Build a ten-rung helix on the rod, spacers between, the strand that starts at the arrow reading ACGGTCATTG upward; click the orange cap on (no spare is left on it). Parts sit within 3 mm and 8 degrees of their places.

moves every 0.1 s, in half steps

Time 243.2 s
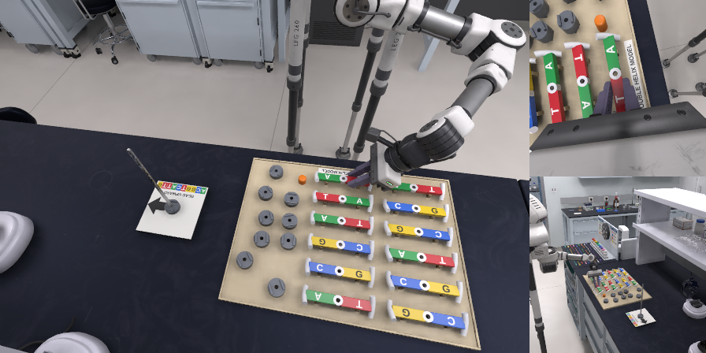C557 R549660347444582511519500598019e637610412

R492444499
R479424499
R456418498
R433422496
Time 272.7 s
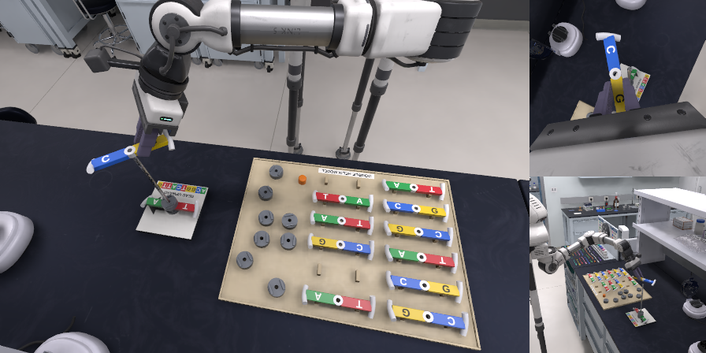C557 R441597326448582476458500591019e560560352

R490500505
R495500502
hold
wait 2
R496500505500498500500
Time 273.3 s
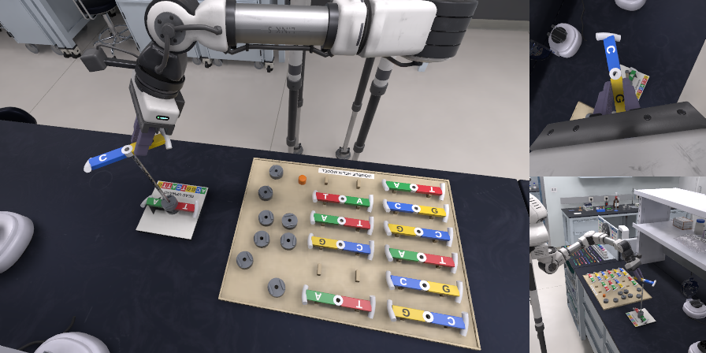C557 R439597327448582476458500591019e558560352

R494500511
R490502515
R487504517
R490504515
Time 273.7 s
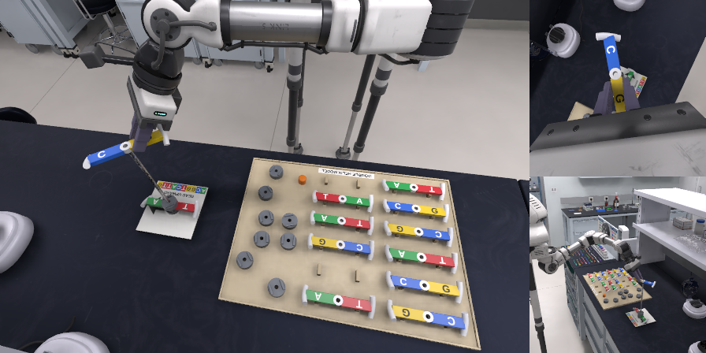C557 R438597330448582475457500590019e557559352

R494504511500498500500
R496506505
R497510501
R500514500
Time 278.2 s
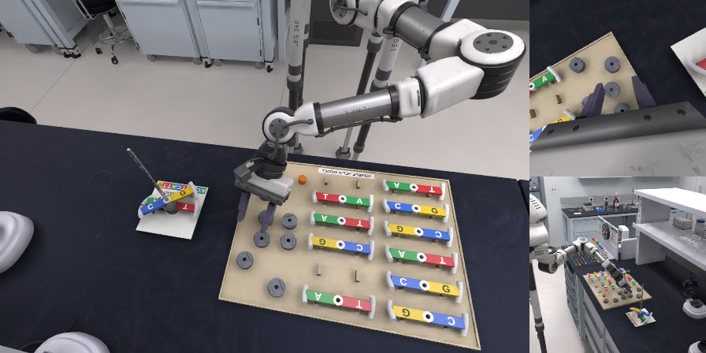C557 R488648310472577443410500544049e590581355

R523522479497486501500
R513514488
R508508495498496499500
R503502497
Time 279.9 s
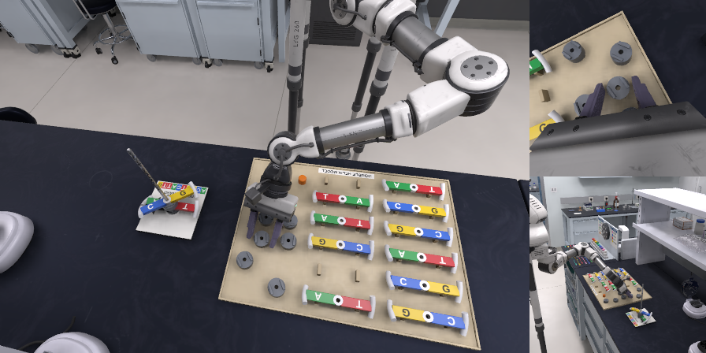C557 R491662306475577441408500539049e590591355

hold
R502500501500500500500
hold
hold
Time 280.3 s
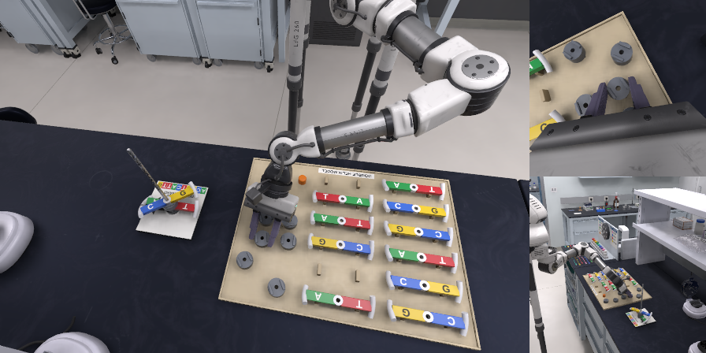C557 R491662306475577441408500539038e591591355

hold
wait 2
R500488500500500500490
R497470501
R489442507500504500500e496458500
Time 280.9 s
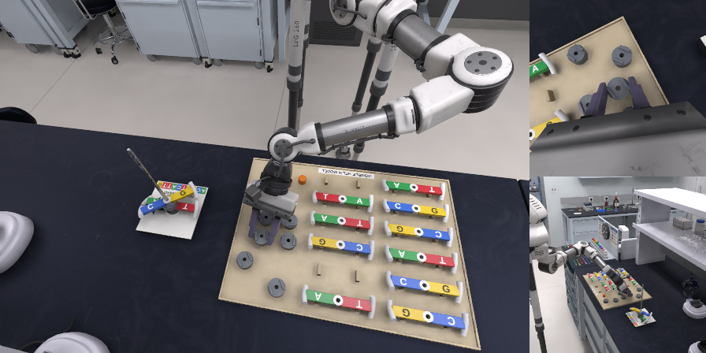C557 R491657306475577441408500539037e591589355

R478422513500508500500e494444500
R460412521500512500500e482440497
R445410527500516500500
R437414532500520500500
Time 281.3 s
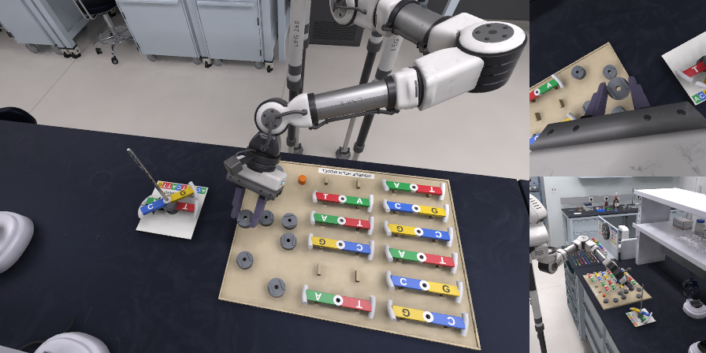C557 R483641310470577443412500547037e588577355

R432414532500522500500
R434416535500522500500
R434414535500522500500
R434414533500522500500
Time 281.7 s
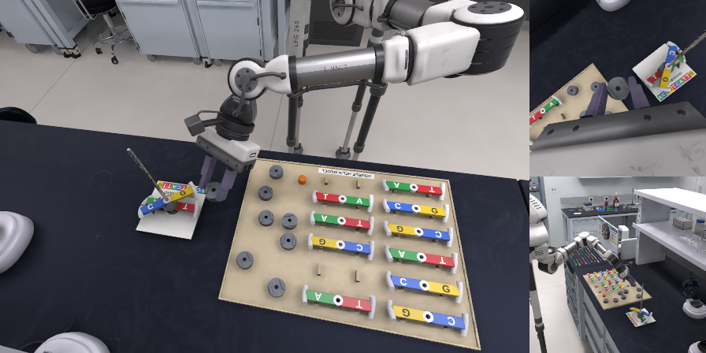C557 R469622317461577449420500561037e580568354

R432416532500522500500
R432418534500520500500
R431420536500520500500
R431426536499522502500
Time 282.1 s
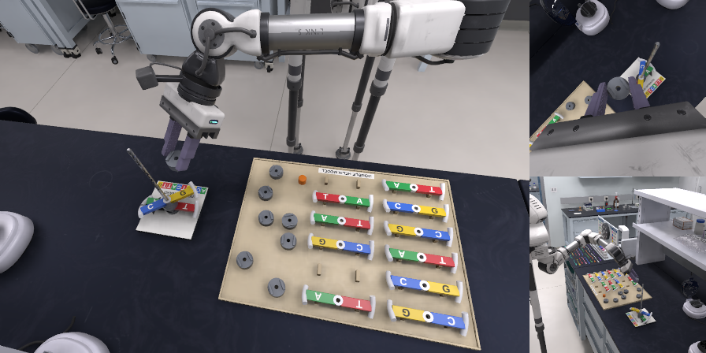C557 R454604325454577456431500572037e570560353

R434438533499520502500e451490494
R445458527500516500500e456514488
R458480521500512500500e464520489
R473496515
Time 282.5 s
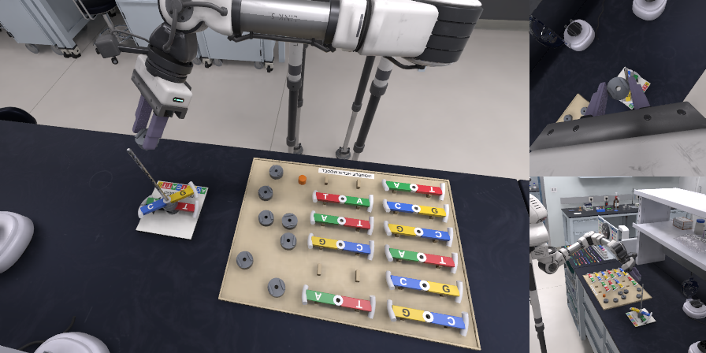C557 R442595330449577462441500580037e561561352

R484500509499504502500
R490502505
hold
hold
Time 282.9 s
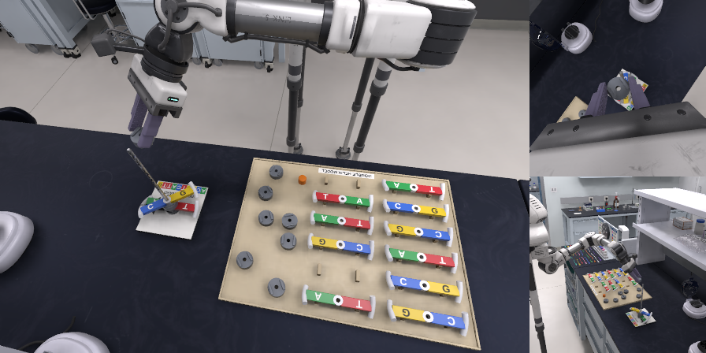C557 R439595332447576463442500581037e559562351

R500500500
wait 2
R491500497
R481500493
R471502491
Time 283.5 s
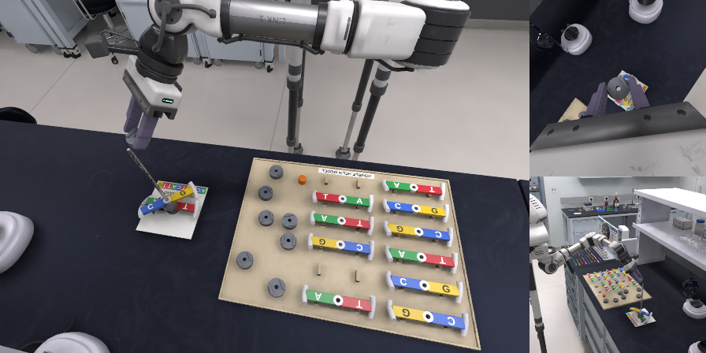C557 R437595331447576463442500581037e557562351

R466504487500502500500
R472504490
R481504493
R491506497
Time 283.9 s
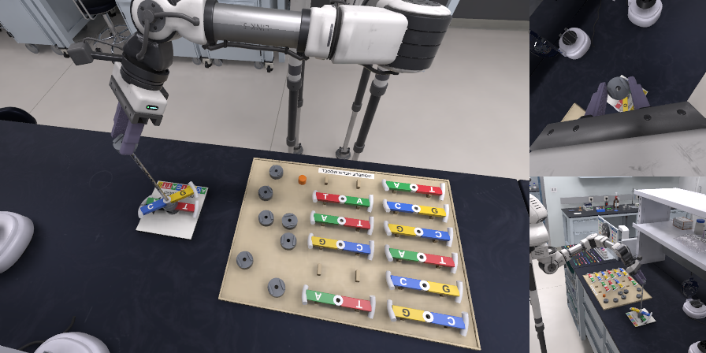C557 R431596329447577463443500582037e551563351

R496512499
R500516500
R500518500
R500528500
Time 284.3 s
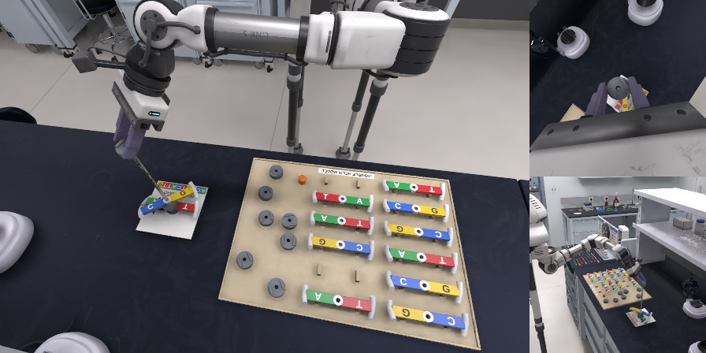C557 R431600329447576463443500582037e551564350

R500542500
R500560500
R500578500
R500590500
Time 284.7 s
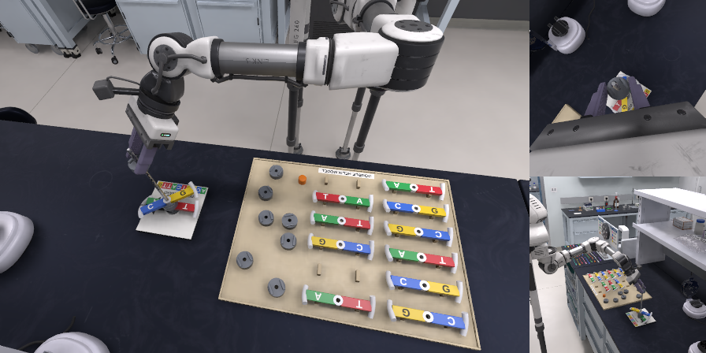C557 R431612329447577463443500582037e551570349

R500594500
R500596500
R499596502
R499592502
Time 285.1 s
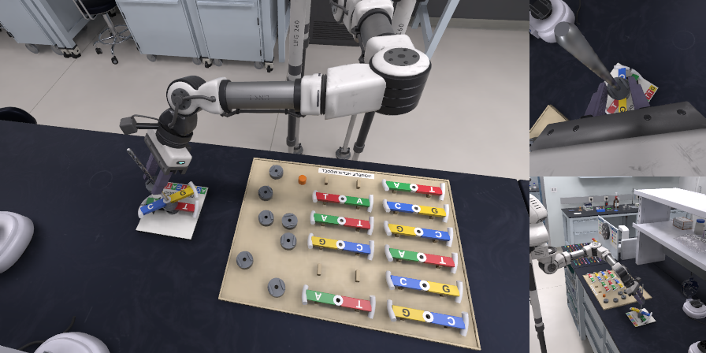C557 R431635329447576463443500582037e551580347

R499582502
R501566503
R502552501
R500534500
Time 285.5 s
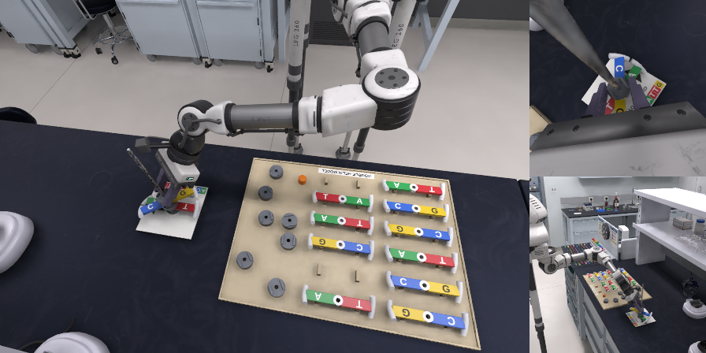C557 R431648329447576463443500582037e551589347

R499522502
hold
R499508502
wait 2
R500504500
R500502500503500499512
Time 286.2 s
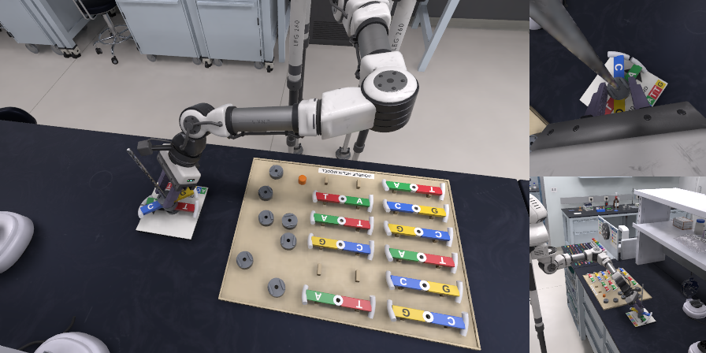C557 R431649329447576463443500582037e550591347

hold
hold
hold
R500498500
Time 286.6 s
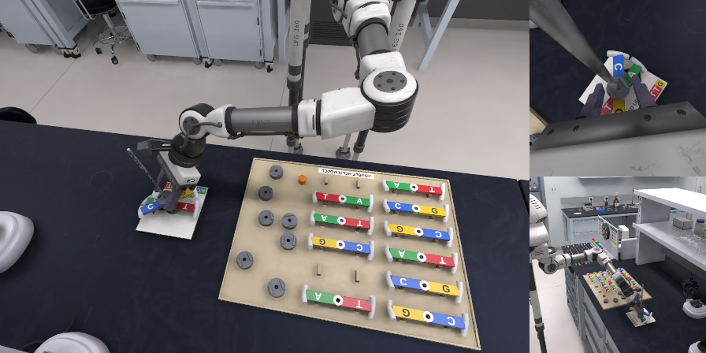C557 R431650329447577463443500582049e550591347

hold
R502496501
R507490505
R515478510
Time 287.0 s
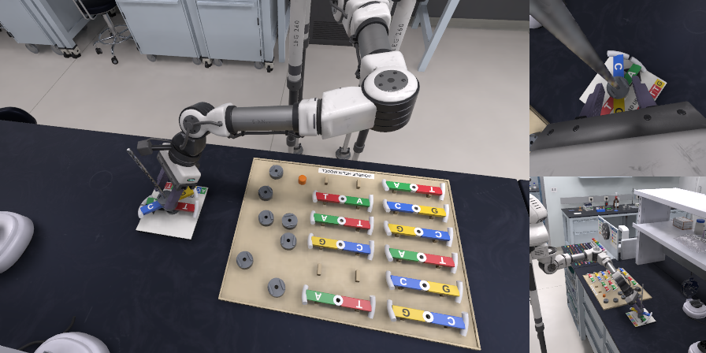C557 R431649329447577463443500582049e551590347

R529460513500496500500e525464501
R544452512500492500500e535458503
R561464497501482498500e544472503
R572484478501470498485
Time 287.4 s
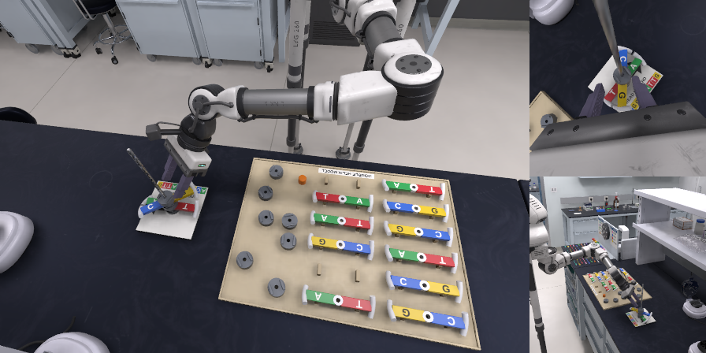C557 R439641332449576461439500579049e559583347

R576498467501464498500
R575506466501462498500
R575508466501462498500
R577508465503462499500
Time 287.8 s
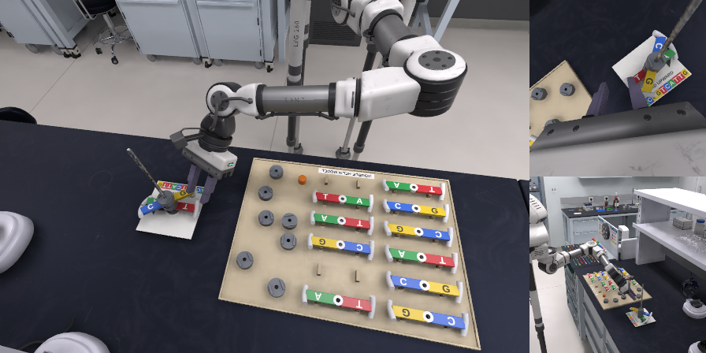C557 R457640324463577448418500558034e567583348

R577506465503462499500
R577506465501462498500
R576506467501462498500e530494507
R576506467501462498500e525490507
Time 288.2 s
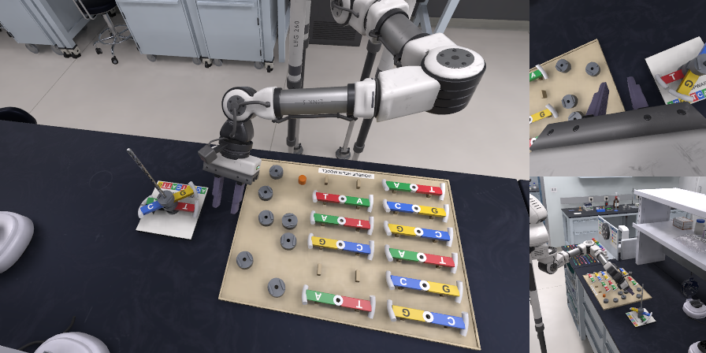C557 R472642318477578442407500536034e575583350

R576506467501460498500
R576508467503460499500
R576506467502462501500
R576506469502462501500
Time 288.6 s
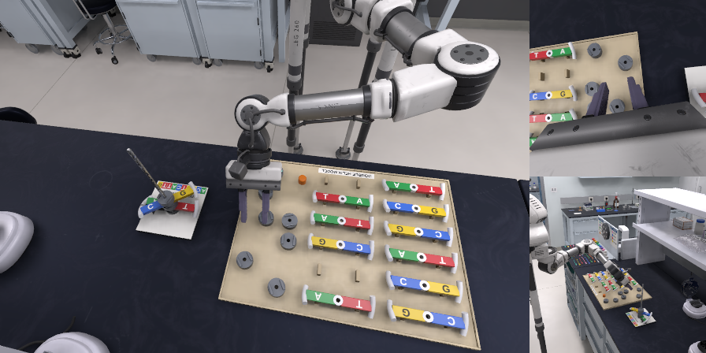C557 R491643310497579438400499504034e581583351

R577506471501462498500
R578506469501462498500
R576506469502462501500
R578506469502462501500
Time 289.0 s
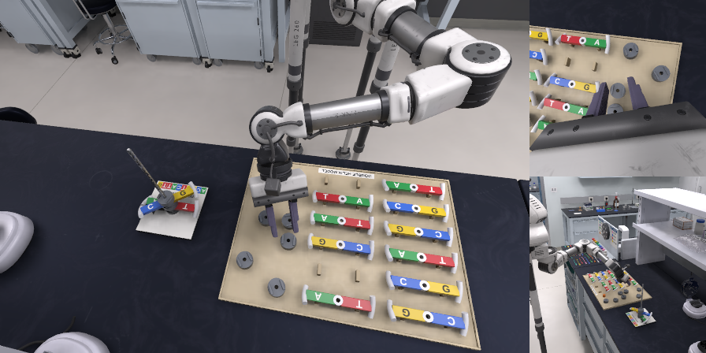C557 R508644304515579441403500475034e587584353

R577504471503462499500
R577506471503462499500
R574506472500462500500
R574506472500462500500
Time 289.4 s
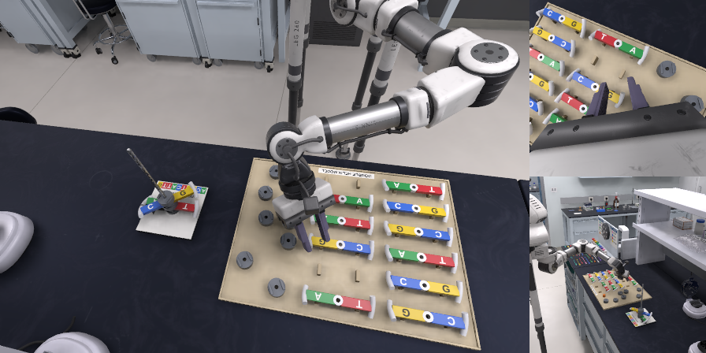C557 R524645298530580448414500449034e591586355

R574506472502462501500
R574506472502462501500
R574506472500462500500
R574504472500462500500
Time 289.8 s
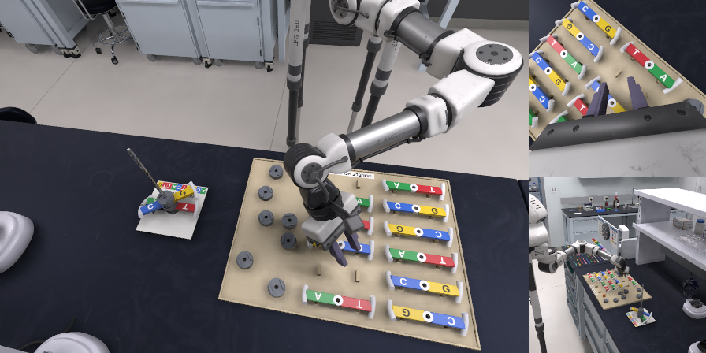C557 R541647292543581460432500427034e594587357

R574506472502464501500
R574506474502462501500
R574506474499462502500
R572504473499464502500
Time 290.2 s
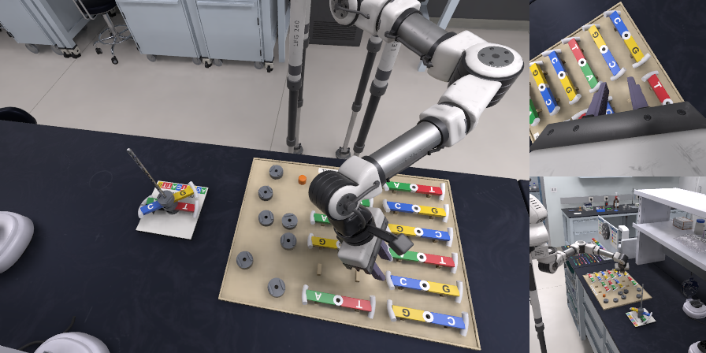C557 R555648287551581472452500412034e596589358

R569504476500466500500
R560504477500468500500
R545504483500476500500
R529502490500484500500
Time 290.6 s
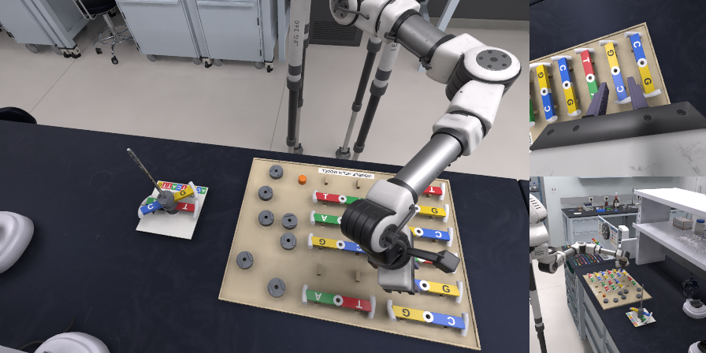C557 R569649283556582486475500403034e595591357

R517502494500490500500
R510500495
hold
R502500501
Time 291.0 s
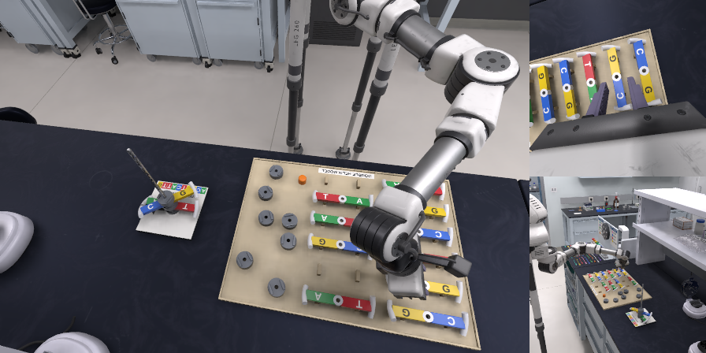C557 R573649281556582489481500402034e595591357

hold
hold
R502516501
R505532504
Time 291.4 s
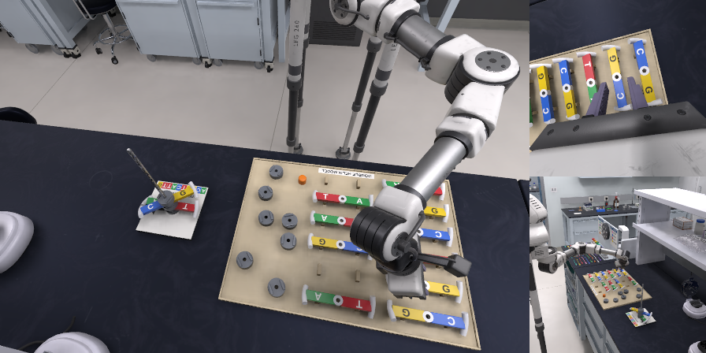C557 R573650282556582489481500402034e595591357

R505544504
R504546501
R502536501
R502522501
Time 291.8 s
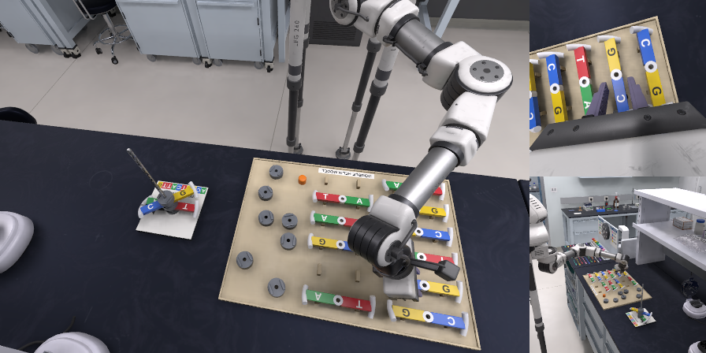C557 R574659282557582489481500402034e595596358

R500508500
hold
R500500500500500500478
hold
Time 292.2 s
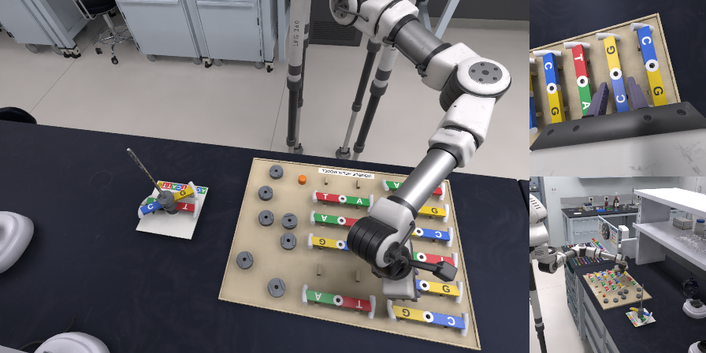C557 R574660282557582489481500402034e595596358

hold
hold
hold
hold
R500500500500500500493
R500500500500500500504
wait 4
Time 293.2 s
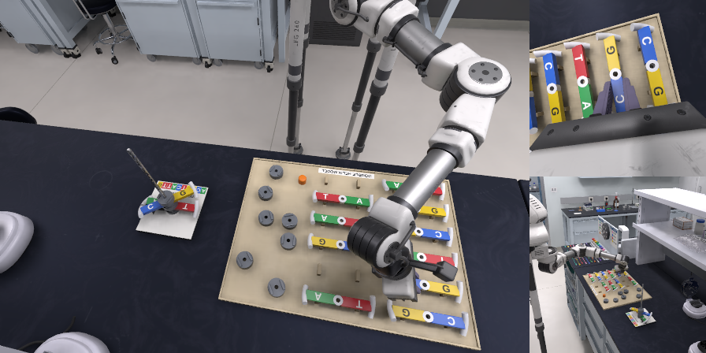C557 R574660282557582489481500402019e595596358

R500486500500500500490
R497468501
R490442503500504500500
R478424509500510500500
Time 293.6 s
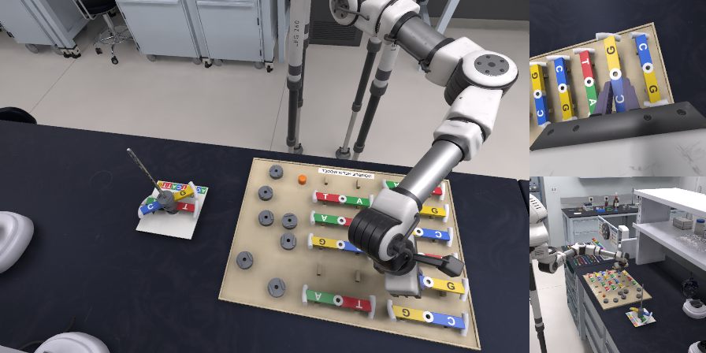C557 R572652283556582488479500402019e596593358

R450426520500520500500e503434503
R425436530500530500500e496432500
R410446535500536500500e490448498
R406456535502540501500e482442497
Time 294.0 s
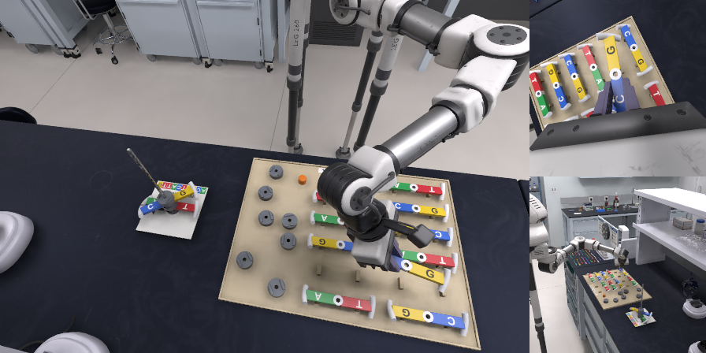C557 R556638289552582475457500410019e596580358

R406458535502540501500e479442499
R405458537500538500500
R405458537500538500500
R403456536500540500500
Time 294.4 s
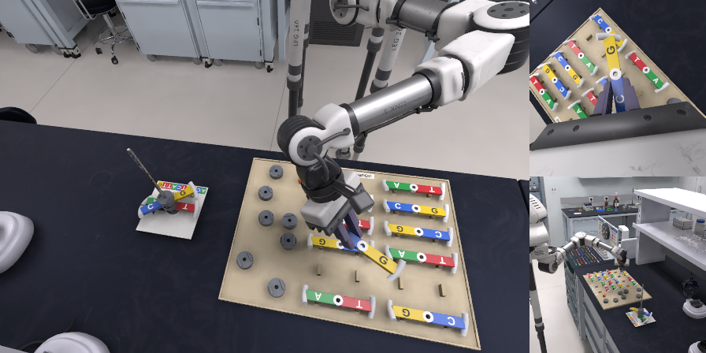C557 R535629296543582461433500426019e591570358

R405458537500540500500
R403456536500538500500
R403458536500538500500
R403458536500540500500
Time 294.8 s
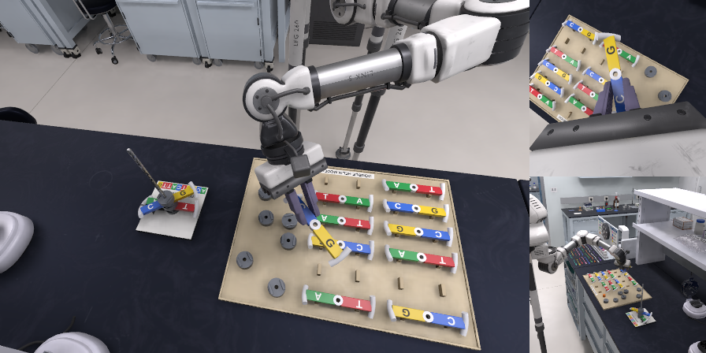C557 R514620304530582450414500449019e584565356

R402458538500540500500
R404456539500538500500
R402456538500538500500e457498488
R402458538502540501500e456504488
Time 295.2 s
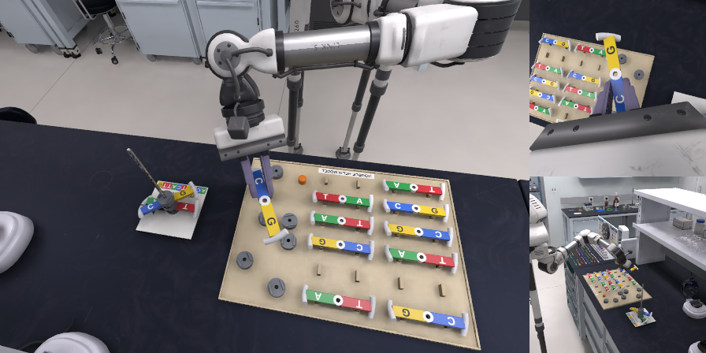C557 R495611311516582444404500472019e575562354

R402458538502540501500
R404456541499540502500
R404458541499540502500
R402460540500540500500
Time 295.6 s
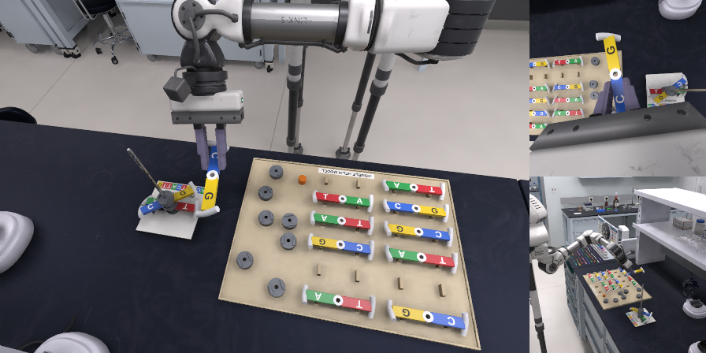C557 R471601320497582443400500506019e564560353

R402464540500538500500
R404470539499538502500
R407478538499538502500
R415488534500536500500
